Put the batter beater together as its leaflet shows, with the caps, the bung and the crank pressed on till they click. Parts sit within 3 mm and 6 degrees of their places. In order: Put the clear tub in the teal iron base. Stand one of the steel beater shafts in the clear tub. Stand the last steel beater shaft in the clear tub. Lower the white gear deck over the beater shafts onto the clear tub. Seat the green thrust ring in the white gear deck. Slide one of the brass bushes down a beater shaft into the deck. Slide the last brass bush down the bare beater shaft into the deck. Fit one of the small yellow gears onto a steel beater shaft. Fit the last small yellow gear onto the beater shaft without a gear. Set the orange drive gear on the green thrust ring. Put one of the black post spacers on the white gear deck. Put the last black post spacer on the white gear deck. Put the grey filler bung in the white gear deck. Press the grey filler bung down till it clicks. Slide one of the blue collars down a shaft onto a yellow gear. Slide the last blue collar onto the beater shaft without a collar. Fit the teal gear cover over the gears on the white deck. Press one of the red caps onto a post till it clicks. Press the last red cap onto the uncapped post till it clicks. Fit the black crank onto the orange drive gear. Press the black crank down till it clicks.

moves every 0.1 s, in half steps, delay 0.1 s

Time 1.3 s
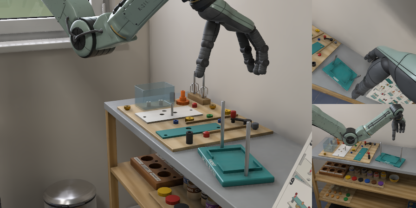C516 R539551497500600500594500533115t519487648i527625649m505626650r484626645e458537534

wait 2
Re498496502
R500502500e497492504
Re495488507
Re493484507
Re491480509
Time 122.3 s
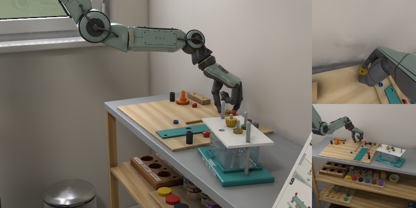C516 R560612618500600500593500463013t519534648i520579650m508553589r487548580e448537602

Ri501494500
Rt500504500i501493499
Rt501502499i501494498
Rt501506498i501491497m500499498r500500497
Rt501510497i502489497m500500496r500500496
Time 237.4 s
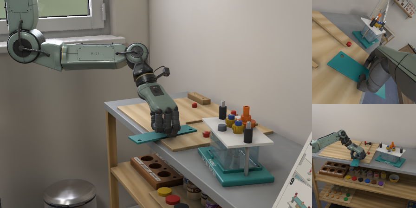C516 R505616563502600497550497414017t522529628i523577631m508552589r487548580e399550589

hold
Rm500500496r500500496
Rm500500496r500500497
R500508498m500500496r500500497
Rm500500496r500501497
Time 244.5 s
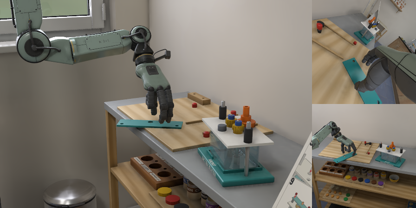C516 R501606588500600497543497410074t520509649i531602650m508602650r487548579e402550589

R514498500502464498500t500510500i499494500m500494499r500501498
R512498501502462500500t499500500i500499500m500499500r500500501
R510498501500462498500t500499500i500502500m500502500r500500501
R508498503500464498500
R508498501502464500500t500499500
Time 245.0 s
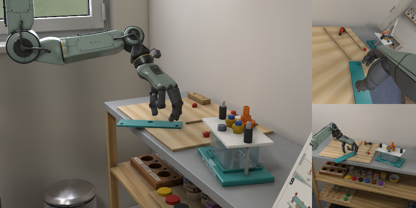C516 R505606588502600498572497431071t520511649i531600650m508601650r487548580e395550588

R506498501502462500500
R504498501500462500500
R502498502500464498500
R502498502502464498500
R500498502502464500500
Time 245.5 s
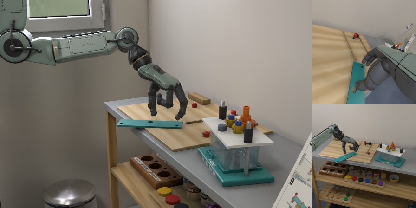C516 R506605589502600499592498461071t520511649i531601650m508601650r487548580e390550588

R498498500500464500500
R496500500500462500500
R496500500500462500500
R494498501500464500500
R492498501500464500500
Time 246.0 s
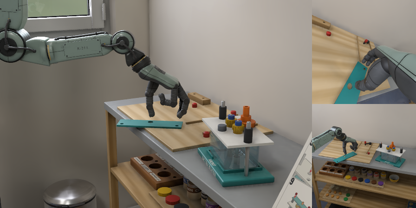C516 R505605589502600499600498495071t520511649i531601650m508601650r487548580e388550589

R490498501502462500500
R490498501502462502500
R490500501500462502500
R486500502500462500500
R484500502500464500500
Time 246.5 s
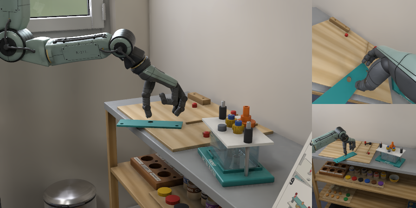C516 R502605590502600501595498531071t520511649i531601650m508601650r487548580e389550591

R484500502500464502500
R482498502500462502500
R480500500500462502500
R478500501500464502500
R478500501500464502500
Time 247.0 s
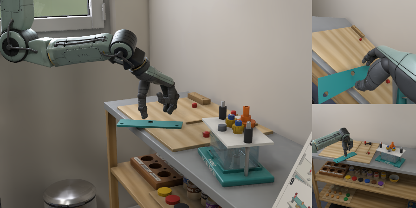C516 R497604590501600501578499563071t520511649i531601650m508601650r487548580e393550591

R476500501500462502500
R474500501500462502500
R472500501500464502500
R470500502498464502500
R470500502498462502500
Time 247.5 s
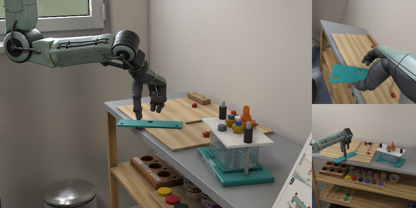C516 R489604591501600500551499586071t520511649i531601650m508601650r487548580e397550590

R468502502500462502500
R466502502500464502500
R464502500500464502500
R464504500500464502500
R466504502498468502500
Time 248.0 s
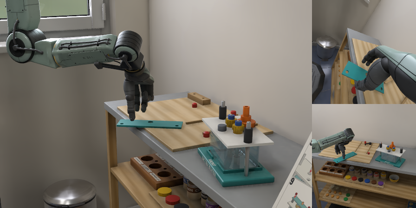C516 R480605591501600501518499598071t520511649i531601650m508601650r487548580e399550590

R470504502498472502500
R478506501500478500500
R486506502500488500500
R492506501500494502500
hold
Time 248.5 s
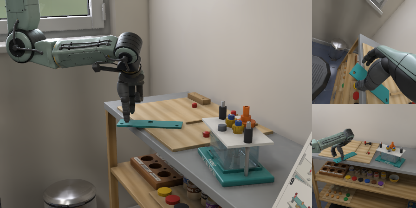C516 R474606592500600500500500600071t520511649i531601650m508601650r487548580e398550590

hold
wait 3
Rt500499500i500502500m500499500
Rt500494501i498508502m499487497
Rt500486501i494516501m498462475
Rt500480499i493516500m499455454
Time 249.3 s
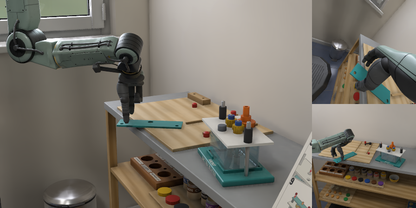C516 R474606592500600500500500600074t519504650i528611651m506583643r487548580e399550590

Rt500483498i492515497m501470449
Ri494508497m502489467
Rm501499487
Rm500499496
Rm500500498
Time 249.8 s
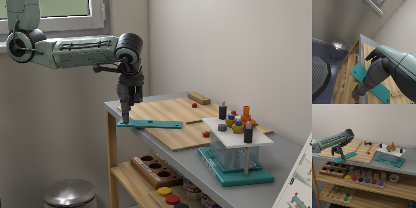C516 R474606592500600500500500600082t519487648i519625648m508552590r487548580e399550590

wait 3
Rt500505501i500492502
R502500500t500509501i500489502
R504498498t500511501i500487502
R508498497500502500500t500511500i500489500
R510500497t500510500i500489500
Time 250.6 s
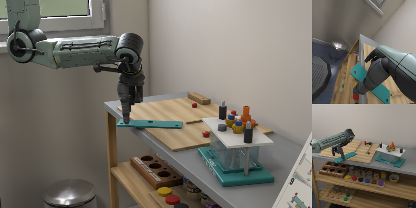C516 R475606591500600500501500600063t520500649i520610650m508553590r487548580e399550589

R512500497500502500500t500510500i500490497
R514498496500504500500t500509498i500490492
R516498496502504500500t500510491i501490486
R518498496502504500500t501511485i502491484
R522498495500504500500t502510483i502492489
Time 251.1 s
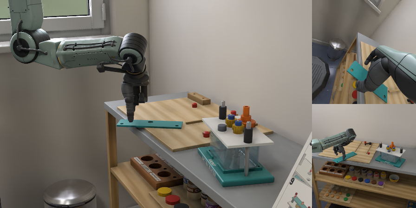C516 R479606590500600501503499600039t520515644i520593638m508553590r487548580e402550588

R523498493500506500500t502508488i501497495
R525500493502506500500t501506494i501497499
R527500493502506500500i500496499
R527500493502506498500i500496500
R525502493502506498500i500498500
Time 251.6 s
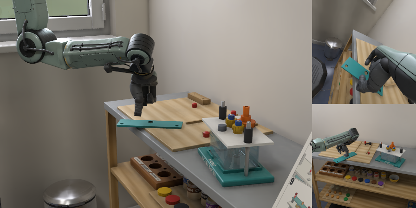C516 R486606588500600503509497600024t522526629i522585630m508553590r487548580e408550586

R523502493502506500500t500501500
R522504495t500503500i500497499m500500499r500500499
R518506496500504500500t500501500i500499500m500499500r499500500
R516506496t500501500i500501500r500500501
R512506497500502498500i500501500r500500501
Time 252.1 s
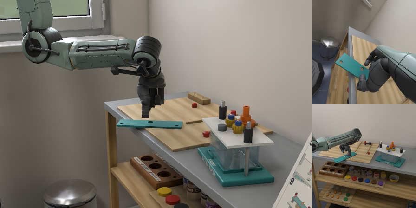C516 R492607587500600504513497599021t522528629i523583630m508552590r486548580e413550584

R508506497502502498500i500501500
R506508497502502500500m500501500
R504508500
R502506500
R500504500
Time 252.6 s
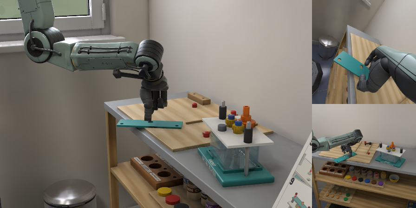C516 R493609586500600504514496599021t522528629i523584630m508553590r486548580e414549584

R500504500
hold
hold
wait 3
R498506500
R498514502
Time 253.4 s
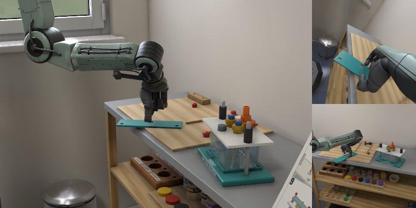C516 R493610586501600504515496599021t522528629i523584630m508553590r486548580e414549584

R500524502
R500530502
R500528500
R500518500
R500508500
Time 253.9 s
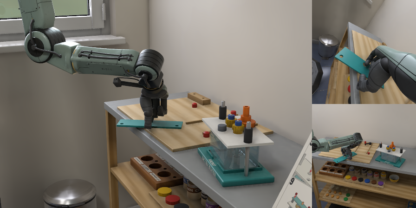C516 R493617587500600504515496599021t522528629i523584630m508553590r486548580e414549584

hold
Rt500502500i500499500
Rt500505500i500495500
hold
Ri500499500
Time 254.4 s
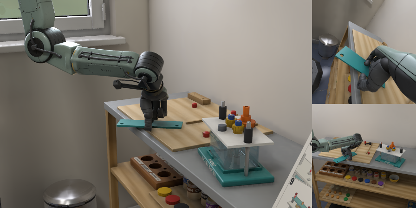C516 R493617587501600505515495599016t522532629i523581630m508553590r486548580e414549584

Rt500502500i500501500
Rt500498500i500499500r500500499
Rt500500499i500496499m500500497r500500497
Rm500499496r500500496
Rt501502499i501495499m500500496r500500496
Rm500500496r500500496
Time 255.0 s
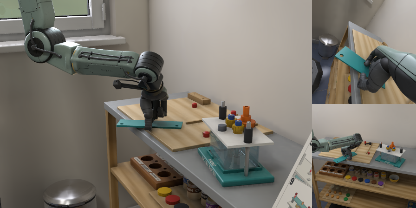C516 R493617587501600504515496599015t522532628i523580630m508552586r486548576e414549584

Rm500500496r500500497
Rt500503499m500500496r500501497
Rm500500496r500501497
Rt500502499
R500500500
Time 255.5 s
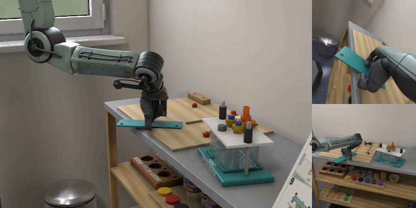C516 R493617587501600504515496599015t522532628i523580630m508553580r486549571e414549584

R500498500
R498498502498498500500
R497498506500492500500t500504499i501494499m500501498r500501498
R496498513500486500500
R494500519500480500500
R491500527500472500500i500495498m500500498r500501498
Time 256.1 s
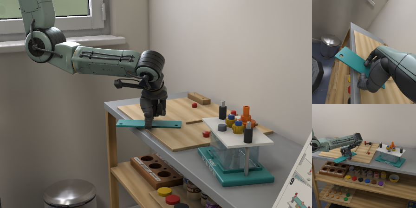C516 R493616589500600504507496600015t523532629i524579631m508554578r486550569e415549584

R488500534500468500500
R488500532500472500500
R489500528500476500500
R493500521502484500500
R496500513502490502500
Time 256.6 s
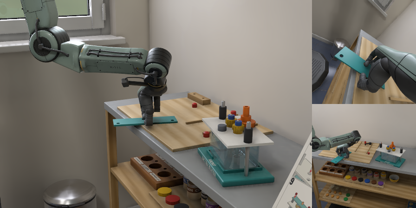C516 R490616597500600503481497598015t522532629i523579631m508553576r486551568e418549585

R499500506
R500500502500500500500
hold
hold
Rt500502499i500498499
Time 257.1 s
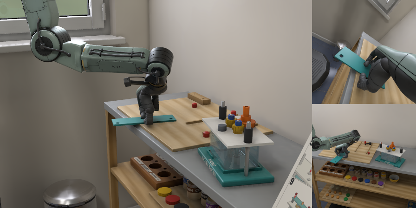C516 R489616598499600504479496598015t523532629i523579631m508553576r486551568e418549585

Rt501500500i500499500
Rt500499500i500501500
hold
Rt500498500i500502500
Rt500498500i500502500
Rt500497500i500504500m500499505r500498505
Rt500498500m500500507r500499506
Rm500501508r500499506
Rm500500507r500499506
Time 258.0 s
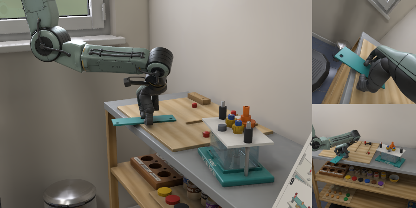C516 R489616598499600504479496598021t522528629i523584631m508553583r486550573e418549585

R500496500i499501499
R500490500m500499502
R500478500m500500501r500500501
R500466500m500500502r500500502
R500464500
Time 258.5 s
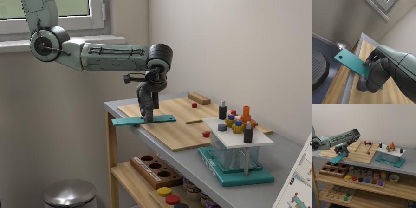C516 R489612598499600504479496598022t522528629i522585630m508553588r487549578e418549585

R500474500
R500486500
R500494500
Ri500499500
hold
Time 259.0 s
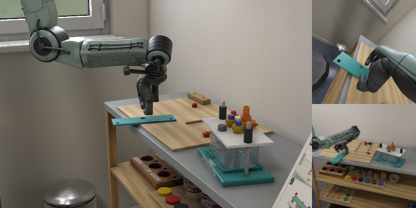C516 R489608598499600504479496598021t522528629i523584630m508553589r487549579e417549585

hold
Rt500500501i500502503m500500502
Rt500494509i500510512m499501514
Rt500479518i501525519m498517540
Rt501468518i505534515m499543554
Rt498467508i507524506m501568542
Rt497480500i507510500m502548520
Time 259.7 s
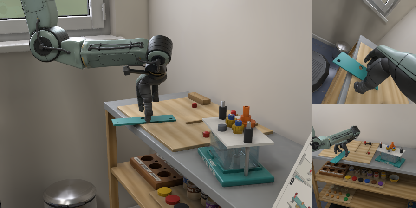C516 R489608598499600504479496598092t523496650i527620650m506594647r487549579e417549585

Rt497491498i504506499m502530502
Rm501512499
hold
Rt500503501i500494501m500494500
R496498500t500507501i500490501m500488500
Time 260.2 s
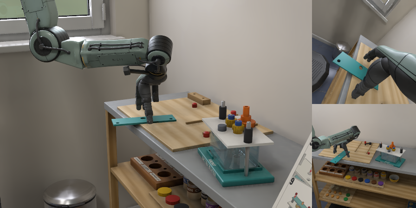C516 R489608598499600504479496598115t520488648i531624649m508624650r487549579e417549585

R490496501t500510501i500488500m500488500
R482494502498502500500t500511500i500490500m500490500
R474494503498504500500t500510500i500490500m500491500
R468492506498506500500t500510500i500495500m500490500
R464490504498506498500t500505500i500496500m500495500
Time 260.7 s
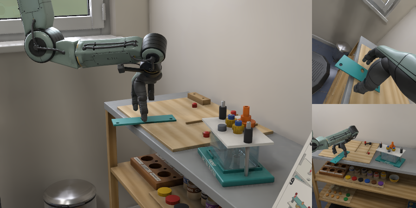C516 R484606598499600503482497598083t520504649i530606650m508605650r487549579e411550587

R458490505498506498500t500504500i500495500m500496500
R456494505498508500500t500504500
R460496505498508500500t500504500
R468500504498504500500t500504500m500498500
R476506503498502502500t500512500i500494500m500493499r500500498
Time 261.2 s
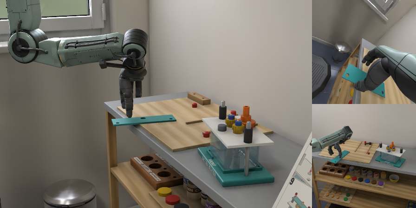C516 R474604599501600501487499599073t520510649i530601650m508601650r487549579e400550589

R486510502t499500500i501500500m500499500r500500501
R494510501500502500500t500498500i500501500m500502500
R498506500i500503500
hold
hold
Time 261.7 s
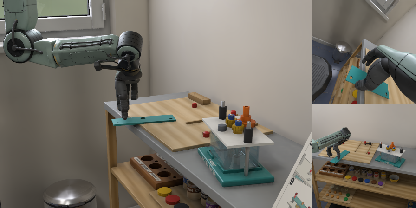C516 R471606600500600500489500599071t520511649i531601650m508601650r486549580e396550590

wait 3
R502502498500498500500
R501504496500494500500
R503510494500490500500
R505516489500488500500
R503522492500490500500
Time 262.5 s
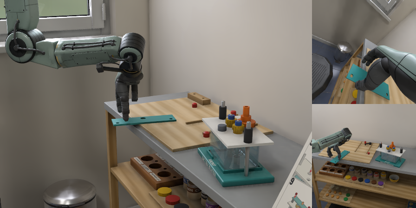C516 R472609598500600500482500598071t520511649i531601650m508601650r486549580e399550589

R501524494500492500500
R502522498
R500518500
R500510500
hold
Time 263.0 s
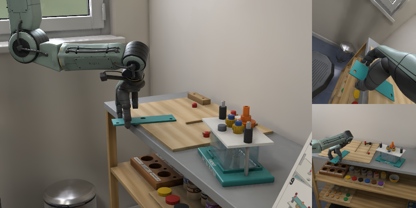C516 R472614598500600500479500598071t520511649i531601650m508601650r486549580e400550589

hold
Rt500502500i500499500m500498500
Rt500505500i500495500m500495500
hold
Rt500504500i500495500m500495500
Rt500504500i500495500m500495500
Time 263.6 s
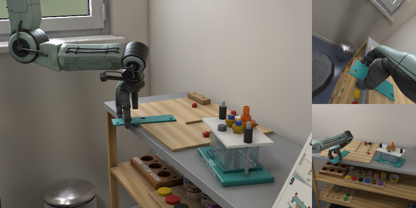C516 R472614597500600500479500598061t520516649i531596650m508596650r486549580e400550589

Ri500495500m500495500
Rt500499500i500495500m500501500
Rt500508499m500497499r500500499
Rt502527495i499489498m500488497r500500496
Rt504543489i498481496m499480495
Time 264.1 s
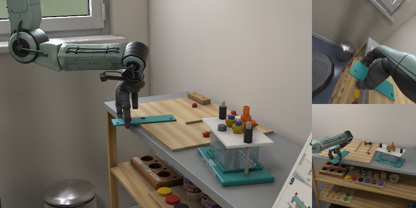C516 R472614597500600500479500598055t519518649i531592650m508593649r486549579e400550589

Rt504546486i498478494m499479493r500500496
Rt504547485i498475494m499476493r500500497
Rr500500497
Rr500500497
Rr500501497
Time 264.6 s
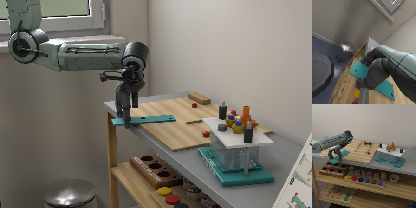C516 R472614597500600500479500598053t520519649i531592650m508592649r487549573e400550589

hold
R500492500r500501497
R504480498500502500500
R514466486500510500500r500501497
R527456475500516500500
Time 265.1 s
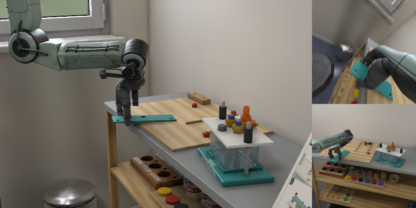C516 R473610596500600500482500598053t519520649i531592650m508592650r486550569e401550589

R542444463500524500500
R555438453500532500500
R558438449500534500500
R560440448500534498500
R562440446498536498500
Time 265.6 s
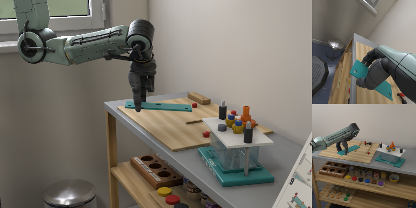C516 R488593584501600501511499599053t519520649i531592650m508592650r486551568e411550585

R560442446498538498500
R560446446500536498500
R560450446500536498500
R562450446498536498500
R562452446498536498500
